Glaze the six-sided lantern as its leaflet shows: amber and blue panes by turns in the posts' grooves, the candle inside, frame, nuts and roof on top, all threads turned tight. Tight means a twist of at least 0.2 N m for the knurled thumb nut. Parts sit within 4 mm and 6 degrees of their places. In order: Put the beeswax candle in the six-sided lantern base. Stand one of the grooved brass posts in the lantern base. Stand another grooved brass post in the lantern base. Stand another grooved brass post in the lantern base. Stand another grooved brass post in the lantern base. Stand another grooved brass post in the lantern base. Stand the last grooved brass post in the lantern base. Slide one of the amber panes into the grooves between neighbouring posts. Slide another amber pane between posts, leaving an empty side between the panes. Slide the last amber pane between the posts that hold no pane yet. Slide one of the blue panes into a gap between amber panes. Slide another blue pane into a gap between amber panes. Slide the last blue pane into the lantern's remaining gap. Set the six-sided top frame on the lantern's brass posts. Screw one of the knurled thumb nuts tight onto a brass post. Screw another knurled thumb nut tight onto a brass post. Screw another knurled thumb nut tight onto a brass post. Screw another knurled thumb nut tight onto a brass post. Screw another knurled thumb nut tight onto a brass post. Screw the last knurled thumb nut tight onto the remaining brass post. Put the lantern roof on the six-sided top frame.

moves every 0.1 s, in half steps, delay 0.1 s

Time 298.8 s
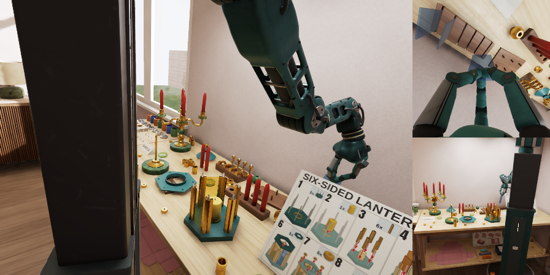C519 R621581416493598517437483575000t500494652i506503652m491505652e561519379

R473500530501572506500
R473500530501572506500
R473500530502572504500
R471498531502572504500
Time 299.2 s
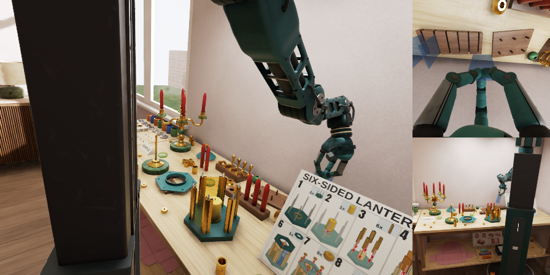C519 R615581423500598520485480597000t500494652i506503652m491505652e563512385

R469498533502570504500
R467498533502572504500
R467498533501572506500
R467498533501572506500
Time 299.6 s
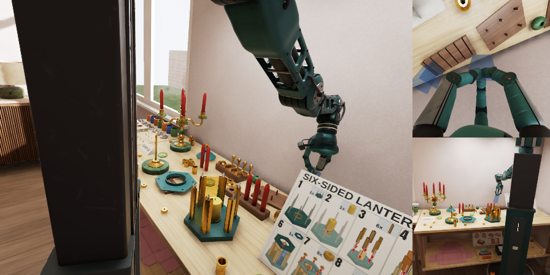C519 R608581430507598519537480591000t500494652i506503652m491505652e564506391

R467496533502572504500
R465498531502572504500
R465498529502572504500
R463496529500572504500
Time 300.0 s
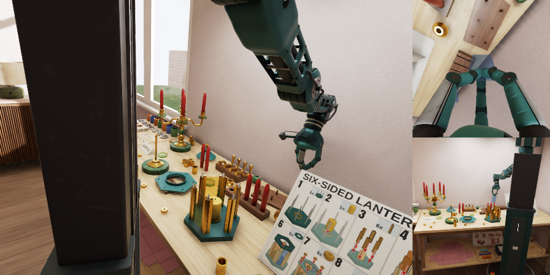C519 R601581437514598514578481559000t500494652i506503652m491505652e562505393

R463494527499572506500
R462490524501572506500
R460484520501572506500
R454474518501572506500
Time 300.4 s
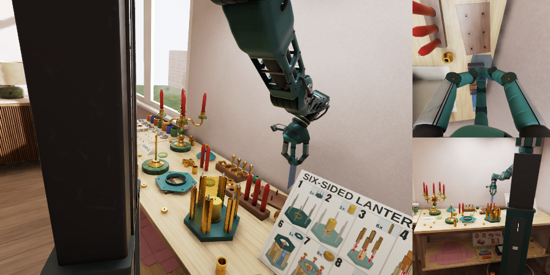C519 R593579442515599506598484511000t500494652i506503652m491505652e557512392

R453468512501568508500
R467478505499544506500
hold
R500500500
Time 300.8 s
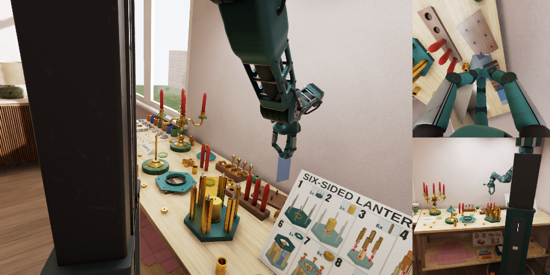C519 R586574444513599501597488479000t500494652i506503652m491505652e553518389

hold
hold
hold
R500498498
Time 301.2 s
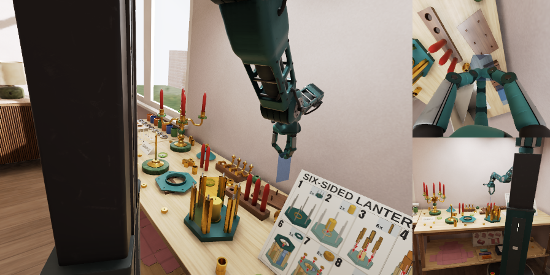C519 R586574444513599501597488479000t500494652i506503652m491505652e553518389

hold
R502498498
hold
hold
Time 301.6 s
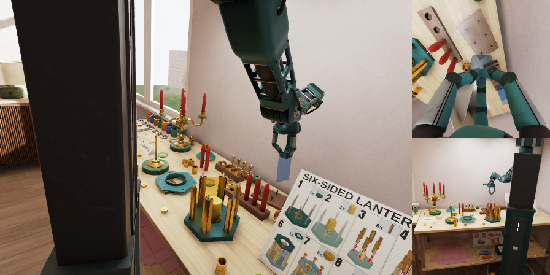C519 R586574443513599501597488479000t500494652i506503652m491505652e553518389

hold
R499472506506516501500
R495446510510534501500
R474430502512548503500
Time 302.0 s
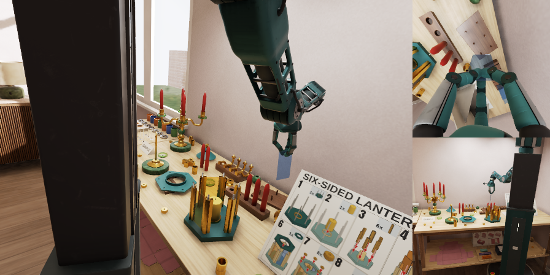C519 R586568445513599503594489467000t500494652i506503652m491505652e552519388

R447428489511556507500
R418442470507556511500
R402464453503552512500
R397486442497550512500
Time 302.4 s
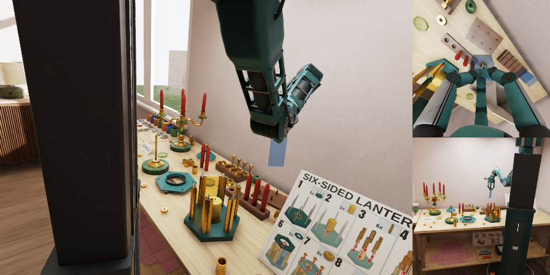C519 R571556439508600505574497433000t500494652i506503652m491505652e543530380

R397498438493550511500
R397504442493552509500
R394506448495558510500
R394510452497560508500
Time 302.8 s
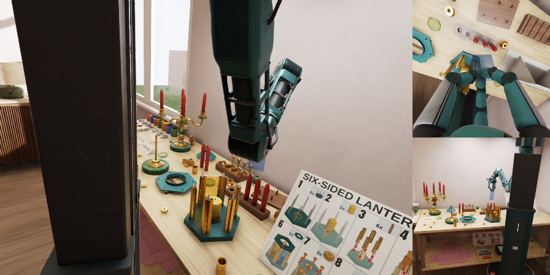C519 R549556427502600499543499410000t500494652i506503652m491505652e528541368

R404516457497556508500
R434528472497540506500
R471536487500520504500
R492526495
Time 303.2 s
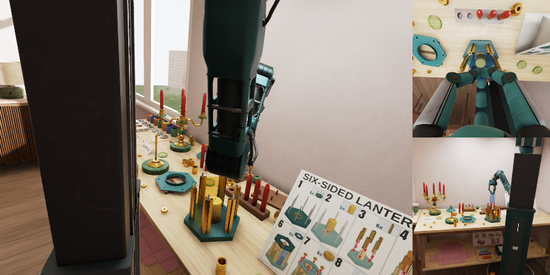C519 R534562421498600499515499401000t500494652i506503652m491505652e518545357

R500510500500502500500
hold
R500500500
hold
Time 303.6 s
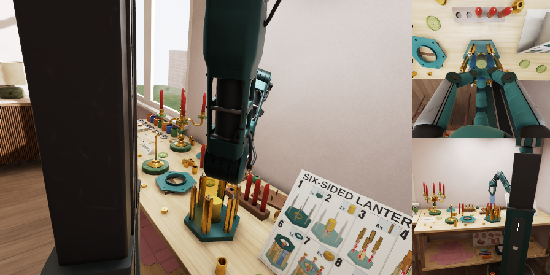C519 R534563421498600499514499401000t500494652i506503652m491505652e517545356

hold
R500508498502502502500
R500518498504504502500
R498524500
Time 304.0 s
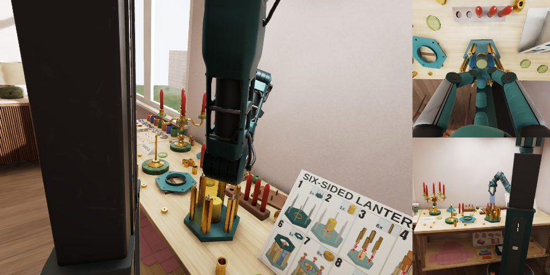C519 R534565420497600500513500401000t500494652i506503652m491505652e517546354

R498522500
R500514500m528486479
Rm528486480
R500500500m527486480
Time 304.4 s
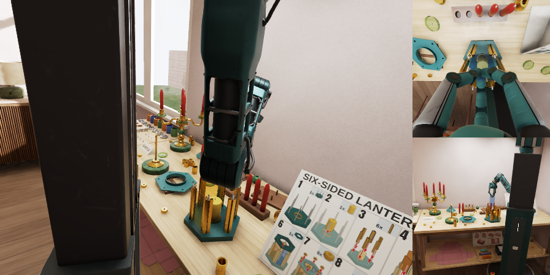C519 R534568420497600500512501401000t500494652i506503652m491505652e516546352

Rm527486480
Rm527486480
Rm527486480
Rm527486480
Rm527486480
Rm527486480
Rm527486480
Rm527486480
Rm527486480
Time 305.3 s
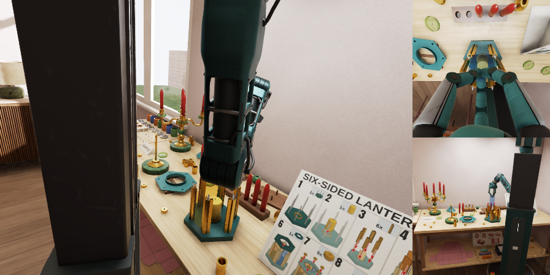C519 R534568420497600500512501401000t500494652i506503652m491505652e516546352

R498512500m527486480
R498538500t500521486m527486480
R500558500m527486480
R500566500m527486480
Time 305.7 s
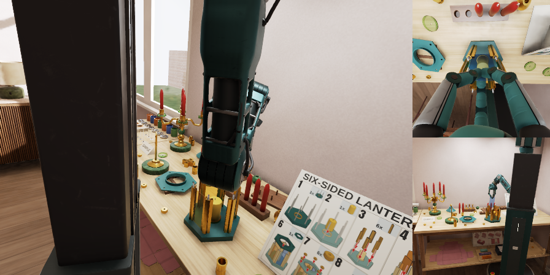C519 R534575420497600500512500401000t500494652i506503651m491505652e514547348

R500568500t500521487m527486480
R500568500m527486480
R500564498m527486480
R500562498m527486480
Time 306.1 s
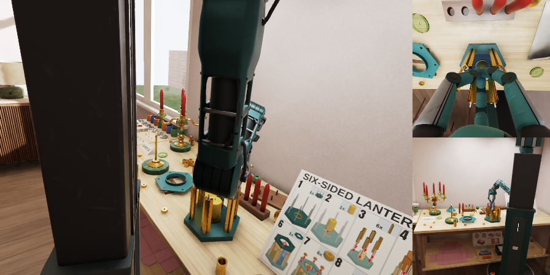C519 R534590420497600500512500401000t500494652i506503652m491505652e512547344

R500552500m527486480
R500534500m527486480
R498516500m527486480
R498506500m527486480
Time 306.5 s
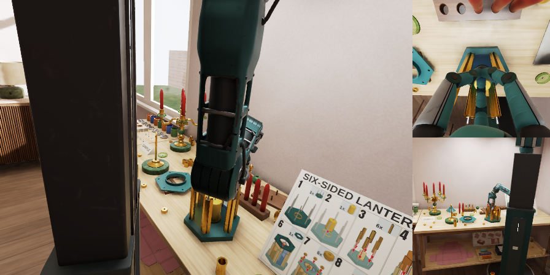C519 R534598420497600500512501401000t500494652i506503651m491505652e512547343

Rm527486481
Ri476486481m527486481
Rm527486481
Rt500511494i487493492m515492492
Rt500501500i499500500m501500500
Rt500499500i501500500m499500500
Rt500499499i501501499m499501499
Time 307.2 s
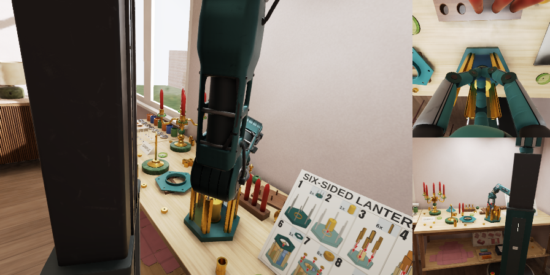C519 R534598421497600500512501401002t500493653i507504652m489506653e512547342

Rt500498499i501501499m499501499
Rt500497499i502501499m498501499
Rt500489500i508505500m493504500
Rt500486500i512507501m492505500
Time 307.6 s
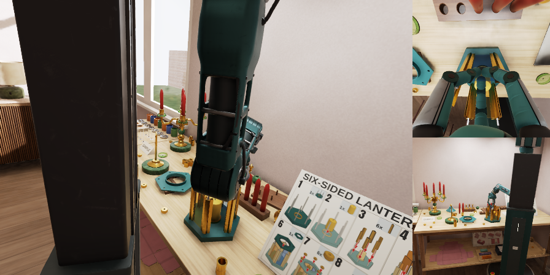C519 R534598421497600500512501401010t500488652i510506651m487508652e512547342

Rt500490500i512507501m495503500
Rt500497501i504503501m499501500
hold
Ri498499500
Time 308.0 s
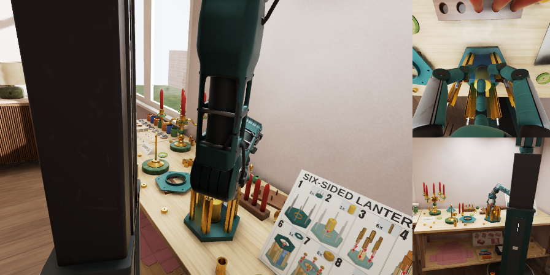C519 R534598420497600500512501401026t500479653i519511652m482510652e512547342

Rt500501500i498499500
hold
hold
R500474500
R502448500500496500500
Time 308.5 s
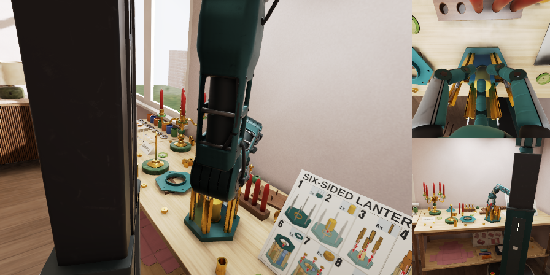C519 R534596420497600500512501401024t500480653i518510652m482510652e512547343

R512440501500474500500
R524450500500450500500
R540462500502436500500
R552472501502430500500
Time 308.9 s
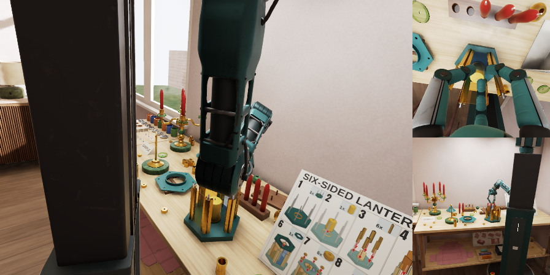C519 R538585420497600501542502409024t500480653i518510652m482510652e516546349

R560480502502426500500
R562486506502428498500
R570490523509434495500
R580492542515442489500
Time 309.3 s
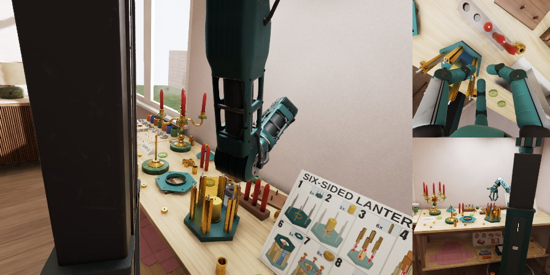C519 R552582423498600503581503442024t500480653i518510652m482510652e527543361

R591494557520448482500
R598496566522450476500
R603498562521448468500
R604500552516444461500
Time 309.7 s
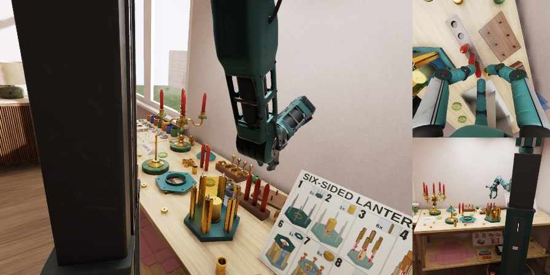C519 R573581436511597520597494477024t500480653i518510652m482510652e540535372

R597502535508440459500
R588500522502438460500
R577500511496438461500
R568500502491438463500
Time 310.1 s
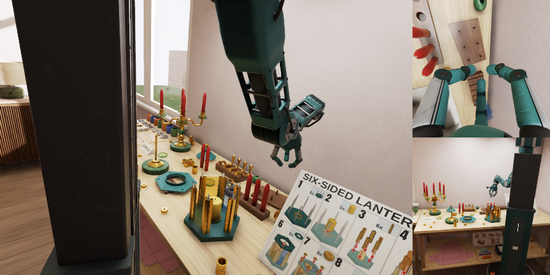C519 R593581442526592531592467520024t500480653i518510652m482510652e548528380

R559500495485436468500
R551498487480434474500
R544498480476434478500
R537500473473436483500
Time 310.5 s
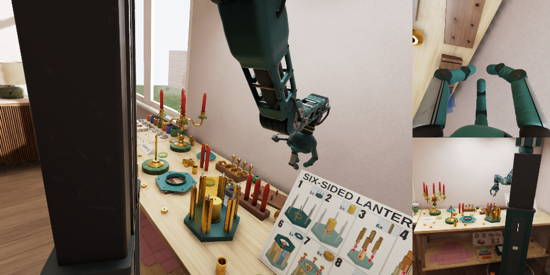C519 R604581439529590533563457564024t500480653i518510652m482510652e553522384

R529498467471436489500
R522498460468436495500
R515498451466436501500
R509498445463436507500
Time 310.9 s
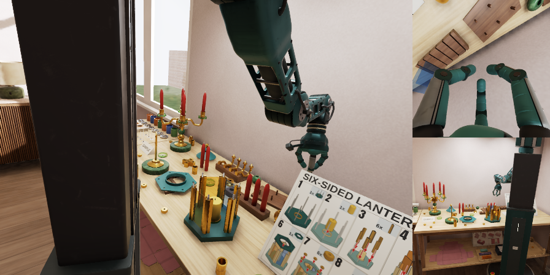C519 R609581430519595523523473593024t500480653i518510652m482510652e556518386

R504498436463438513500
R500500432464440517500
R510500439472438515500
R525500450483434510500
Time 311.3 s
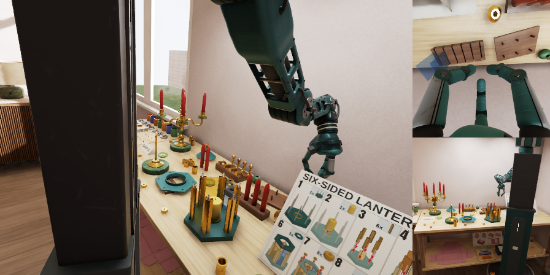C519 R610581416502600504480496598024t500480653i518510652m482510652e558517386

R540500462491430505500
R549502470496428500500
R555500473498428498500
R553502473500428498500
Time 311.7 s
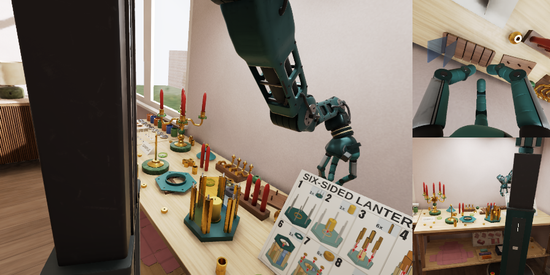C519 R620581409499600500433499574024t500480653i518510652m482510652e558521380

R553502471502428498500
R551506467502426498500
R551510467500426498500
R549514468500428498500
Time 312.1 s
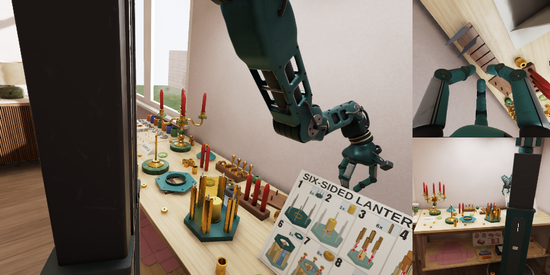C519 R631582402499600499404500529024t500480653i518510652m482510652e559525372

R545522472502428500500
R538532477502432500500
R523538486502450498500
R509538493502470498500
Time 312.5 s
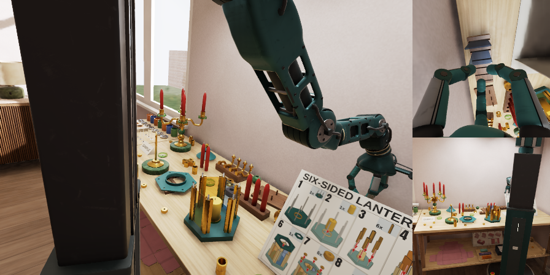C519 R639588397500600500401500483024t500480653i518510652m482510652e563525366

R500526498
R500508502500496500500
hold
hold
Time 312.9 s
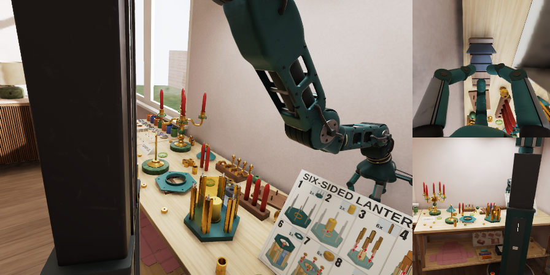C519 R639591397500600500403500477024t500480653i518510652m482510652e563524365

R498518500
R498536500
R500544500
R502538500
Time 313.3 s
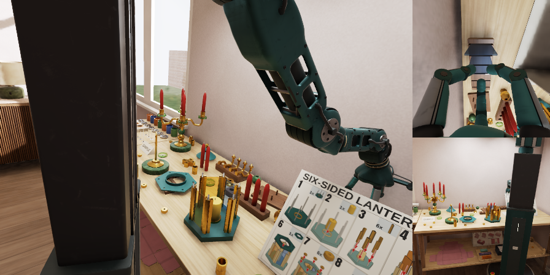C519 R639597397500600500403500477024t500480653i518510652m482510652e565523366

R500524500
hold
hold
R498500500
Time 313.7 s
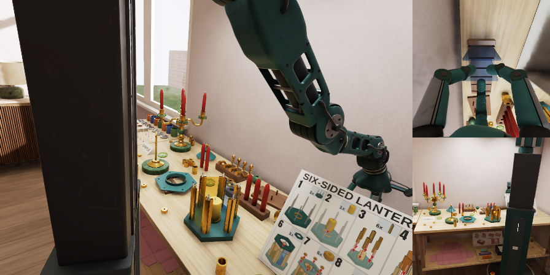C519 R639600397500600500403500477024t500480653i518510652m482510652e566522366

Rt500503500i498499500m502499500
Rt500505500i496498500m504498500
Rt500505500i496498500
Rt500505500i496498500m504498500
